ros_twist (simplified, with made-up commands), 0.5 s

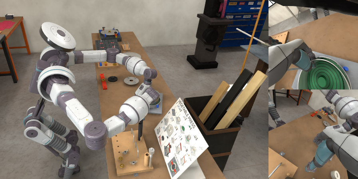R 606 -327 113, 0 -1 -100, -1 100 -1, 107, tips 21 -6 153, 30 121 155, 6 121 154. L 709 -98 48, 29 12 -95, 90 31 31, 2, tips 21 -47 152, 30 -69 155, 6 -69 154. Base. Camera 163 -1484 1107, 27 80 -54, 95 -31 3

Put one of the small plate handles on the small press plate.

right_twist: {linear: {x: -0.008, y: 0.001, z: 0.014}, angular: {x: 0.00, y: 0.00, z: 0.00}}
right_gripper: {position: 0.106}
right_thumb: {thumb_x: 0.000, thumb_y: 0.000, thumb_z: 0.000}
right_index: {index_x: 0.000, index_y: 0.000, index_z: 0.000}
right_middle: {middle_x: 0.000, middle_y: 0.000, middle_z: 0.000}
left_twist: {linear: {x: 0.000, y: 0.000, z: 0.018}, angular: {x: 0.00, y: 0.00, z: 0.00}}
left_gripper: {position: 0.016}
left_thumb: {thumb_x: 0.000, thumb_y: 0.013, thumb_z: 0.003}
left_index: {index_x: -0.001, index_y: -0.009, index_z: 0.000}
left_middle: {middle_x: 0.000, middle_y: -0.009, middle_z: 0.000}
cmd_vel: {linear: {x: 0.000, y: 0.000}, angular: {z: 0.000}}
